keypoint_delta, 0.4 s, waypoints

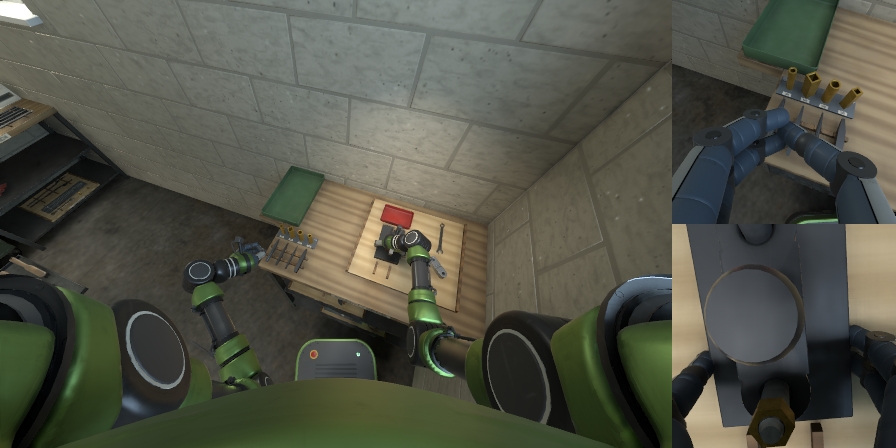R 246 929 443, 10 97 24, 94 -1 -34, 103, tips 0 -64 145, 12 57 147, -12 57 147. L -288 745 360, 7 67 74, 100 0 -9, 0, tips 0 3 144, 12 -4 146, -12 -4 146. Base. Head 0 58. Camera 964, 0 85 53, 100 0 0

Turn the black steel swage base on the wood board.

R551499482507500493483502510t500540500i500478501m500478501 L501500500504499499495499500t500499500i500500500m500500500 B500500500
